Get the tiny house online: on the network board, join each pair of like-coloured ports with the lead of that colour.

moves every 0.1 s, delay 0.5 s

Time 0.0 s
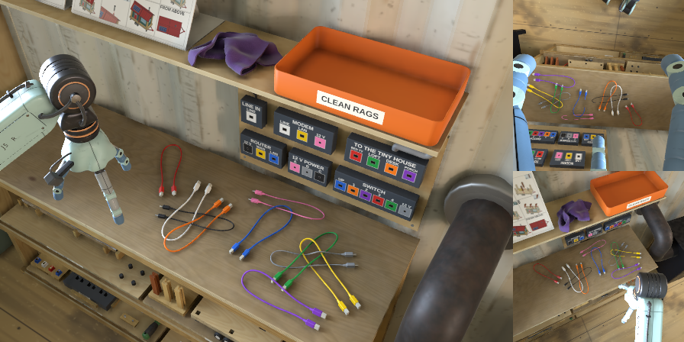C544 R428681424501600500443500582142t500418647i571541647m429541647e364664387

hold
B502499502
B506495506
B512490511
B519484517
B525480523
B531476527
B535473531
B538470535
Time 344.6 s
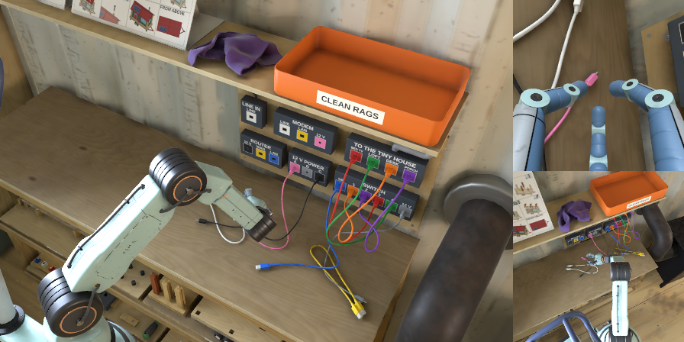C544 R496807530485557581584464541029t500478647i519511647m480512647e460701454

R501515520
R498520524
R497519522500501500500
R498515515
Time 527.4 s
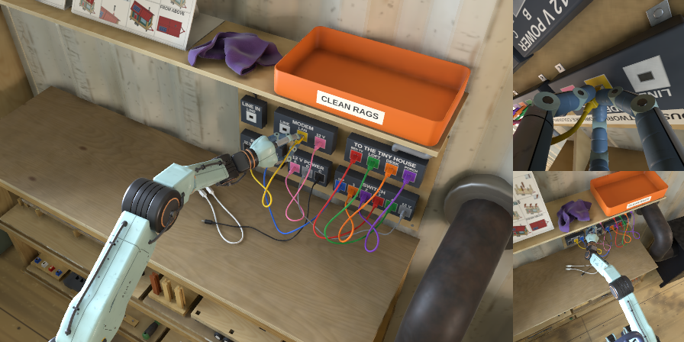C544 R532752547583502555476412540004t500488646i504502643m490507646e446712443

R502500502500500500500i490494493
R502500501t500509495i495497497m512492493
R501500501t500500498i505503501m502498498
R501499500500499500500t500494500i512507503m495502500
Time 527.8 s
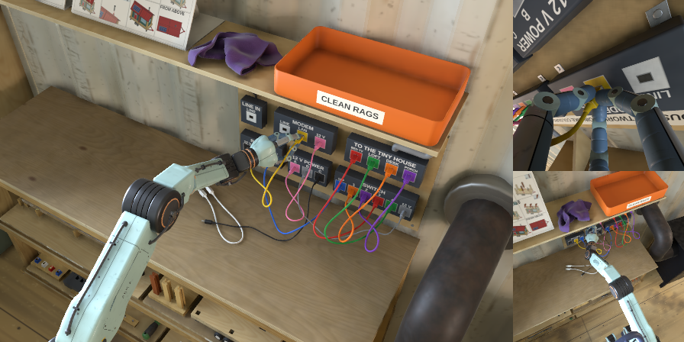C544 R532752547583502555476412540003t500488646i504502643m490507646e446712443

R502500498500494500500t500494501i513508504m493502501
R502500494501488499500t500494501i510506503m493502501
R501501489501485499500t500497500i504502501m496501500
R500501488501484500500m499501500
R500501488501484500500
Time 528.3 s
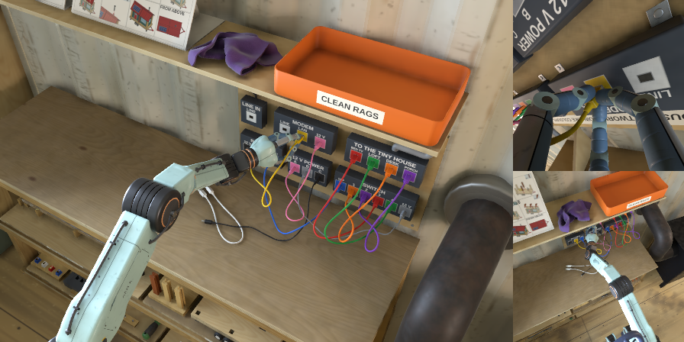C544 R532752547584502555476412540005t500487646i505503643m490508646e446712443

R500501490501485500500m501500500
R500501494500490500500
hold
hold
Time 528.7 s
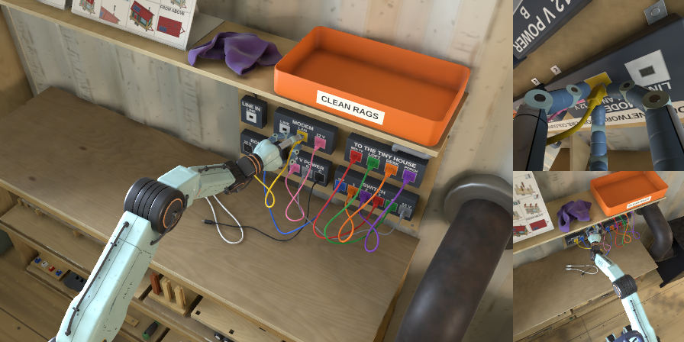C544 R532752545575500566469412536023t500480647i517510647m483509647e449707438

R500501500
hold
Rt500500501
R500500499t500504500i496498500m504498500
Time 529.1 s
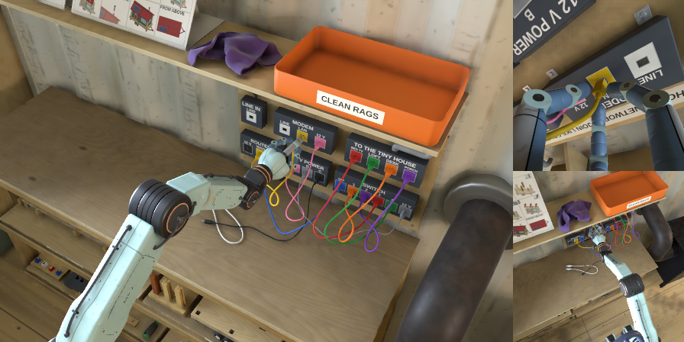C544 R532752541560500580463412528023t500480646i517509646m483510646e453703433

R501500498t500505500
R502500497t500506500i496498500m504498500
Rt500505500i496498500m504498500
Rt500505500i496498500m504498500
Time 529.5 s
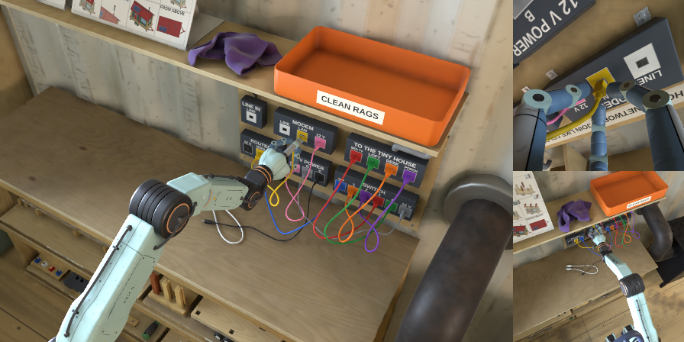C544 R532752541560500580462412528023t500480646i517509646m484510646e453703433

Rt500505500i496498500m504497500
R500499501t500505500i496497500m504497500
R500499502t500505500i496497500m504497500
R500499503t500500499i495497500m500500499
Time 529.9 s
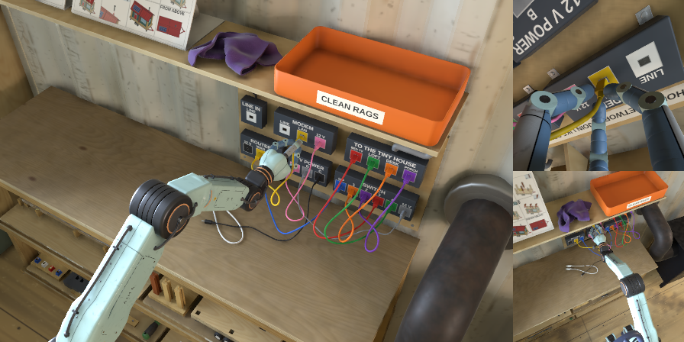C544 R532753541560500580462412528013t500486647i513508646m487508646e454703432

R500498504t500500499i494497499m500500499
R502499505i494497499
R504499506i494497499
R506500508
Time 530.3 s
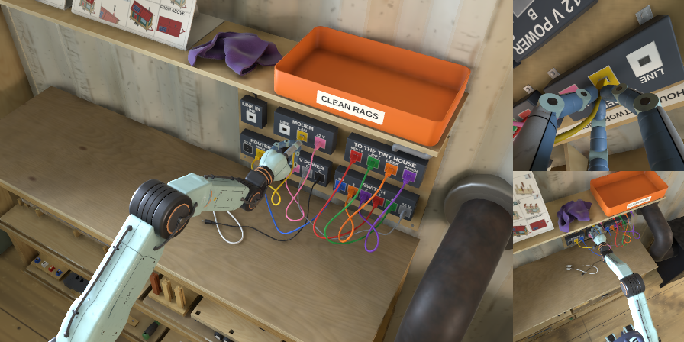C544 R532752540560500580462412528005t500491647i510505647m490505647e454703432

R508500509i495498500
R510500510i498500500
R512500510t500507496i495498497m509495495
R513501512
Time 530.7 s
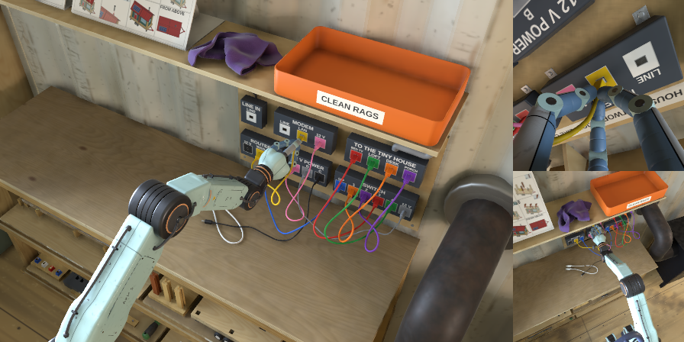C544 R532752541559500580462412528004t500489647i506503647m488506647e453703433

R514501513
R515501513t500507497
R515501513
hold
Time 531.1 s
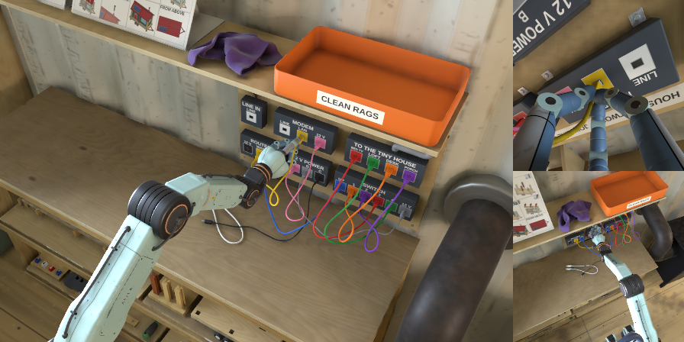C544 R531752542559500581462412528001t500489647i502500644m489506647e453704433

hold
R513501514
R511502515
R512502516
R512502513
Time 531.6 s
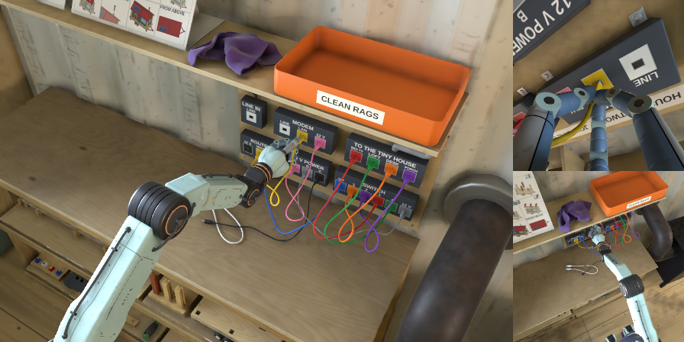C544 R531752543560500580462412528001t500489646i502500643m490506646e454705434

R514501513
R514501514
hold
hold
R508501506t500506498i497499500m506496497
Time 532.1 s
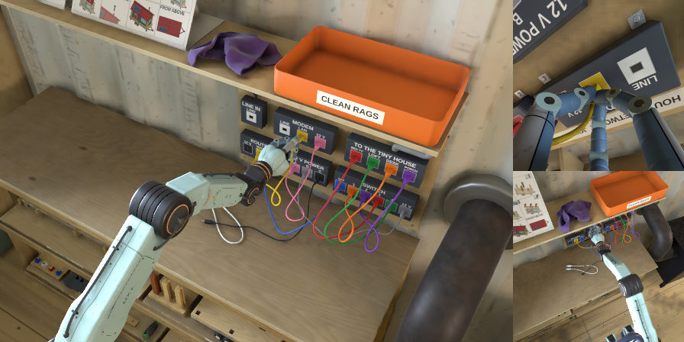C544 R531752545560500580462412528001t500489646i502501643m490507646e454706435

R502500500500500500500t500499499i505504502m500499499
R500500499t500491500i514509503m493503500
R500500498t500488500i517510503m491504500
R497499494t500488501i514508502m490505501
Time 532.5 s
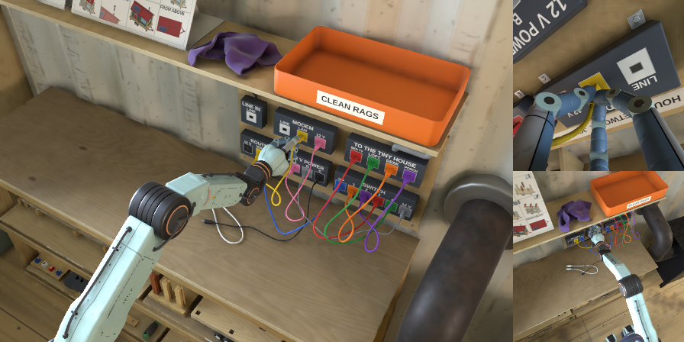C544 R531752545560500580462412528001t500489646i502501643m490506646e454707435

R494498491t500492500m494503501
R492496488t500495500m498501500
R490495485
R489493481t500499500
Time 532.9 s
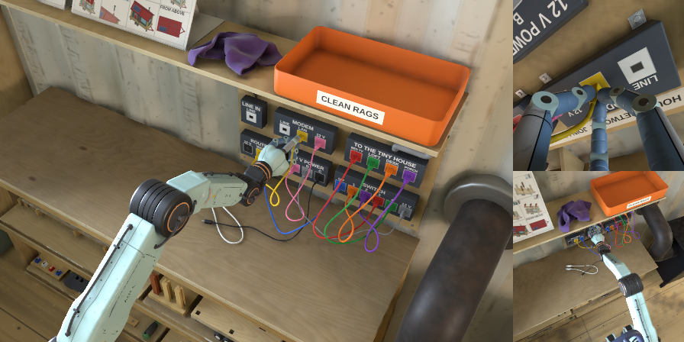C544 R531752544560500580462412528011t500485646i509505645m487508646e453704434

R488492478499500501500
R487490474498498503500t500501500
R487489470497496505500t500502500
R486488467496495506500t500503500
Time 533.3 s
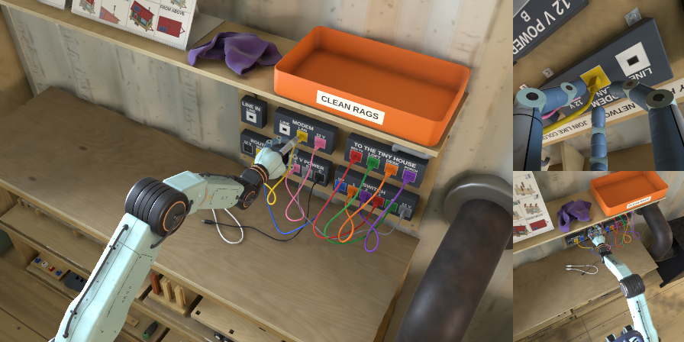C544 R528751540560500580462412528031t500475646i520511646m480511646e452701432

R486488466495494506500
R487489467494494507500
R487492467494495508500t500501500
R487493465494495508500
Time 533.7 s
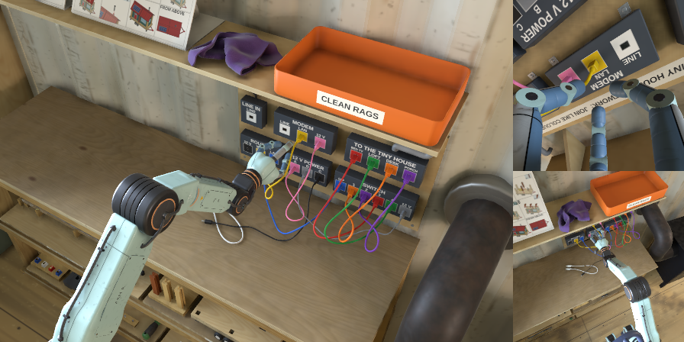C544 R523747530558503581464411529031t500475646i520512646m481511646e448692426

R488494464493495508500
R489497465493496507500
R489499466493497507500
R490502467493498507500
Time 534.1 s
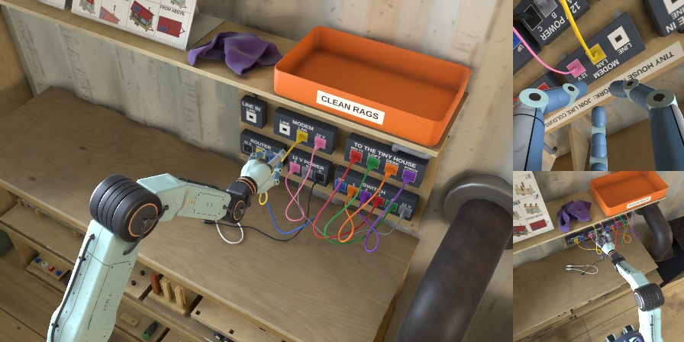C544 R517743515550515585471410533029t500477646i520512646m481511646e443680413

R492505468492498507500
R493508469493498507500
R493511470493498508500
R494513471494498509500
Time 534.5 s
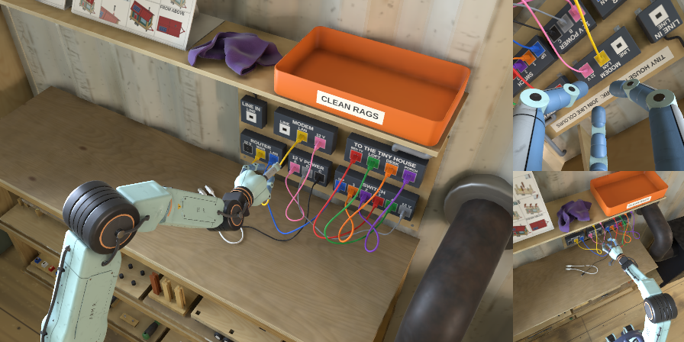C544 R511742499543528586478411540029t500478646i520512646m481511646e436672400

R495516472494497510500
R496519474494496512500
R497521475494496513500
R498522477495496514500
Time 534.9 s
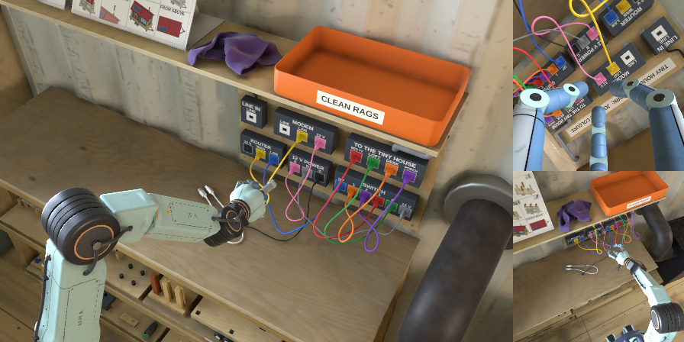C544 R507745485537541583486414549029t500478646i520512646m481511646e430667391

R499522481495495514500
R500521484495495514500
R500520486496495515500
R500519488496494515500
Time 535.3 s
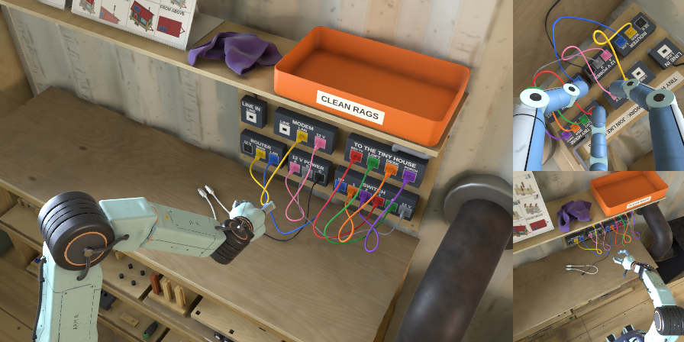C544 R505753473525554581497417556029t500478646i520512646m481511646e429666388

R501519490496494514500
R502518491496494514500
R502518492496493514500
R502518492496493514500
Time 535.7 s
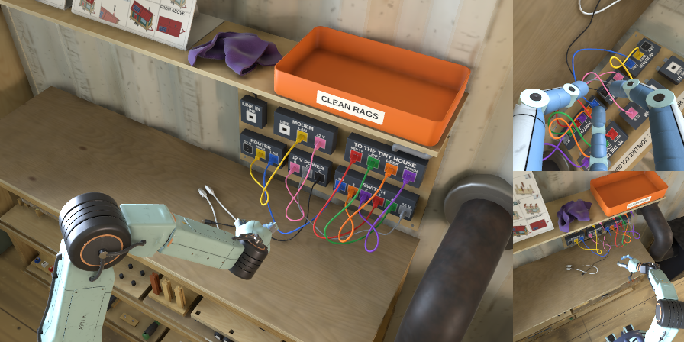C544 R504762465507563577511422562029t500478646i520512646m481511646e436668389

R502517493496493514500
R502517493496492514500
R502518494495492513500
R502518495495492512500
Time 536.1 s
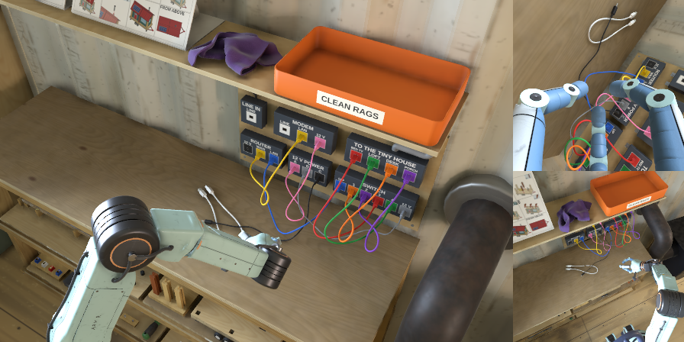C544 R503771460486567573521430568029t500478646i520512646m481511646e447673392

R502518495495492512500
R502519495494491512500
R502519496494491512500
R502520496494491512500
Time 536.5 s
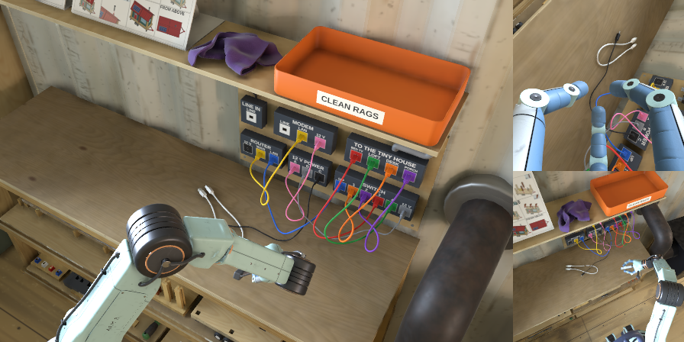C544 R504778456464566566527440575029t500478646i520512646m481511646e460682395

R502520496494492510500
R502520496495493508500
R501518497496495506500
R501511498498497503500
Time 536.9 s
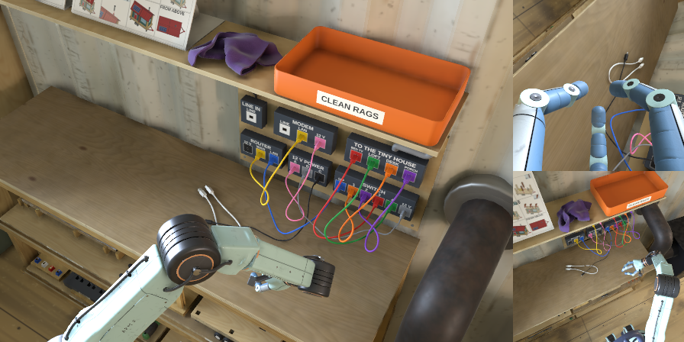C544 R504786454444563554526452584029t500478646i520512646m481511646e472693398

hold
hold
hold
R500506500
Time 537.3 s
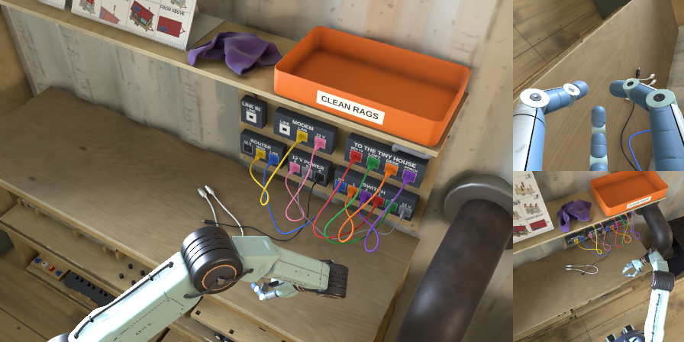C544 R505795452430558542523463590029t500478646i520512646m481511646e482707402

R501511499
R501508499
R500503499
hold
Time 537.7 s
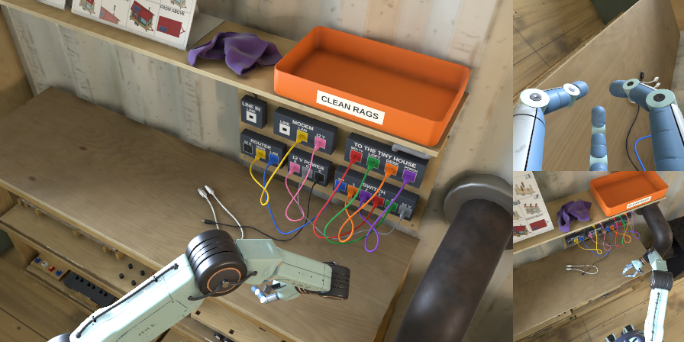C544 R505797451428557540522464591029t500478646i520512646m481511646e484710403

R500500500
hold
B501503500
B504507500
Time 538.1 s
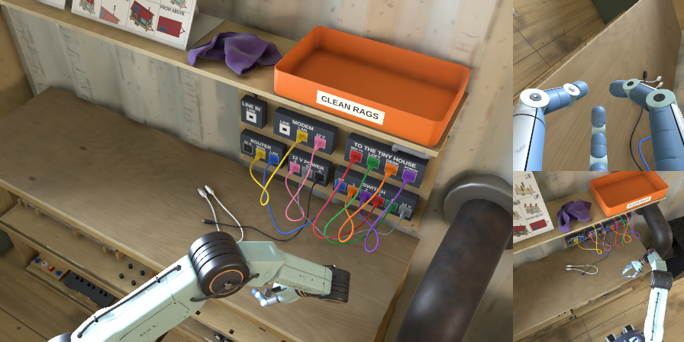C544 R505800451428557540522464591029t500478646i520512646m481511646e485712403

B506512500
B508517500
B511522500
B513526500
B514529500
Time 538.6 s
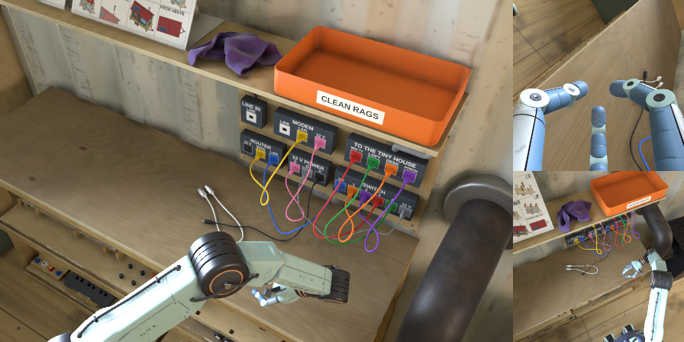C544 R505800451428557540522464591029t500478646i520512646m481511646e484712404

B515531500
B517534500
B518535500
B518537500
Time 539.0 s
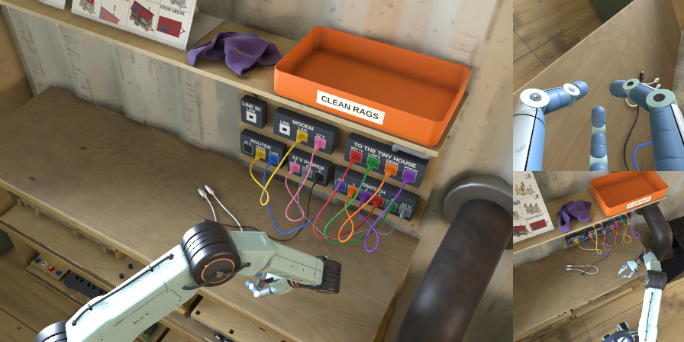C544 R500800459428557540522464591029t500478646i520512646m481511646e480712410

B518537500
B517536500
B517534500
B516533500
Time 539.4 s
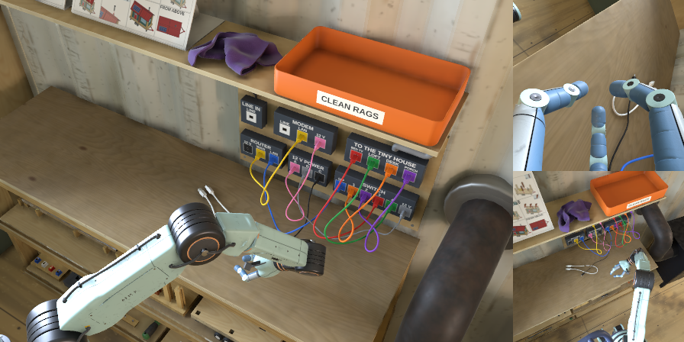C544 R491800472428557540522464591029t500478646i520512646m481511646e472712423

B515531500
B513528500
B512524500
B510519501
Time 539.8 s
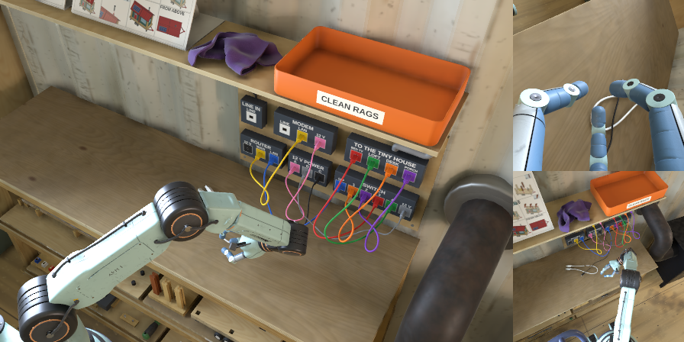C544 R481800488428557540522464591029t500478646i520512646m481511646e462712438

B507514501
B505509500
B502505499
hold
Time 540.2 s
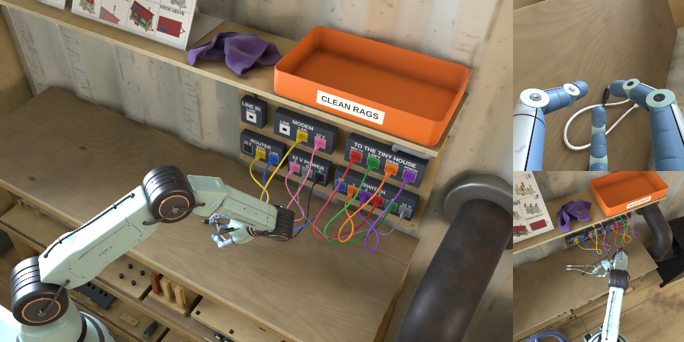C544 R474800500428557540522464591029t500478646i520512646m481511646e454712451

hold
hold
hold
R501500501
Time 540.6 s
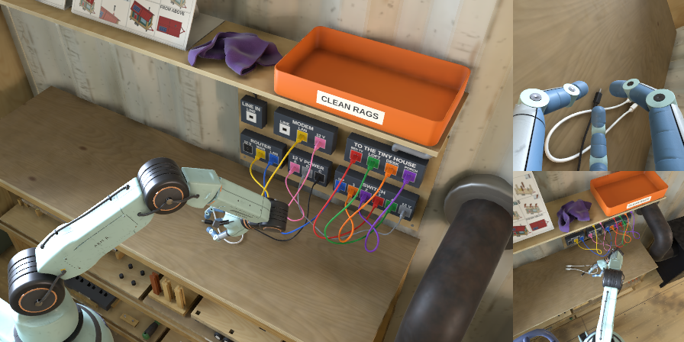C544 R470800505428557540521464591029t500478646i520512646m481511646e450712458

R506500506
R512502512500499500500
R513508519
R510514523500499500500
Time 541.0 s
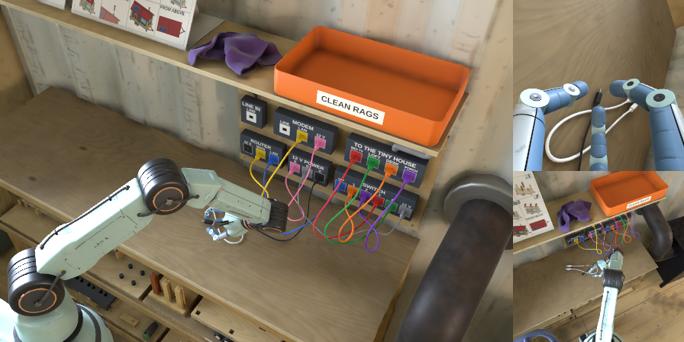C544 R470800505428557540522464591029t500478646i520512646m481511646e450712458

R504517519
R499516513
R498510506
hold
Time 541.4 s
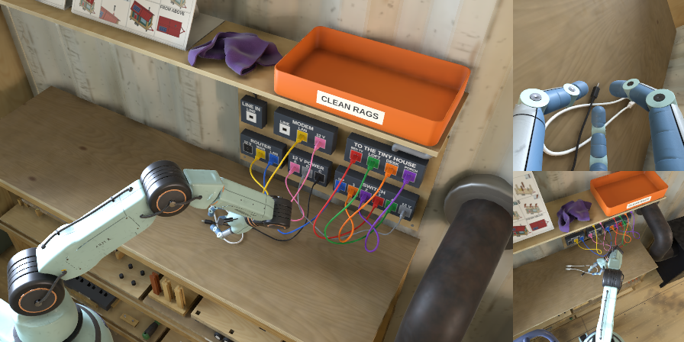C544 R474801509428557539521464591029t500478646i520512646m481511646e451715459

hold
hold
hold
hold
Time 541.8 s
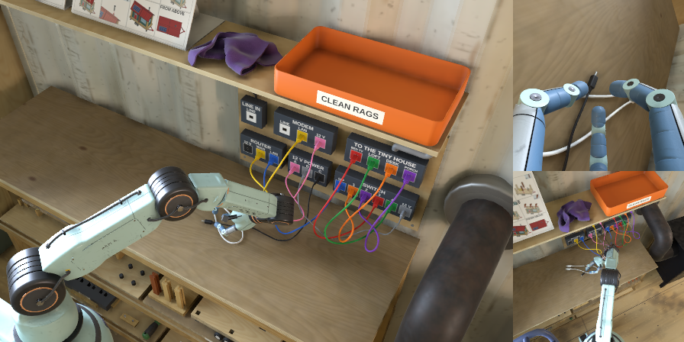C544 R475807516428557538520464591029t500478646i520512646m481511646e453724463

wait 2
R498504506500494500500t500503499i496498499m503498499
R495508512500489501500t500513494i484490491m516491492
R494511515500488501500t500506498i493496497m507496497
R493510513500489500500t500514494i483490490m517490490
R490510509500493500500t500498502i501501502m499501502
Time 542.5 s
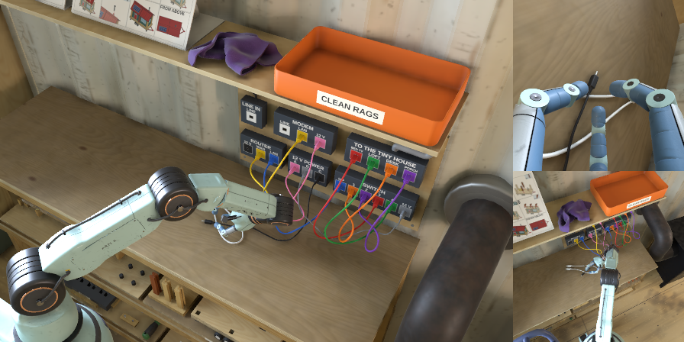C544 R475807516428557539520464591029t500478646i520512646m481511646e453725463

R487510506t500492504i509505506m491505506
R489510503
R492509502i508505504m492505504
R496509501
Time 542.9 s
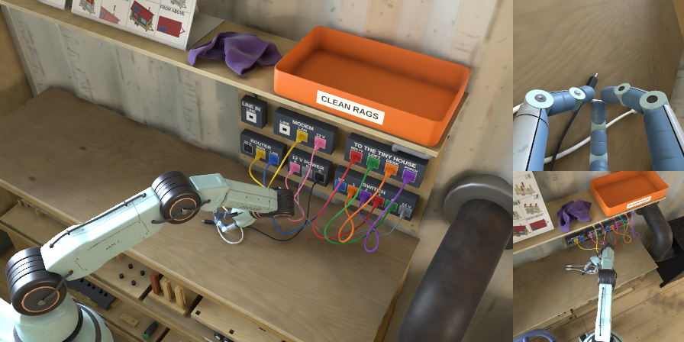C544 R473811521422557527507464593008t500486643i510506642m490506642e454733468

R497509501
hold
hold
Rm496500501
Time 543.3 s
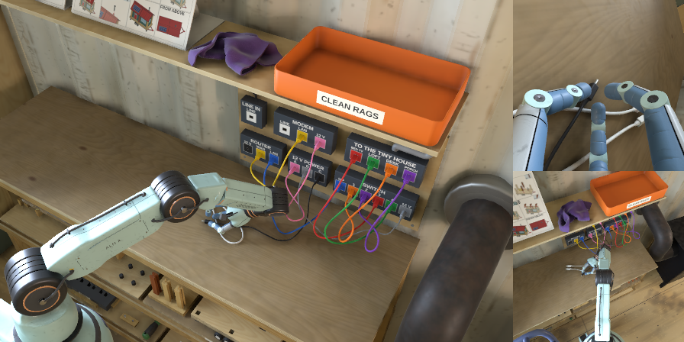C544 R468815523421557524503464593021t500481646i516509646m484509646e453736471

Rm495499501
Rt500505500i495497500m500497501
R498502501m502496501
R498503501t500505500i495497500m501497501
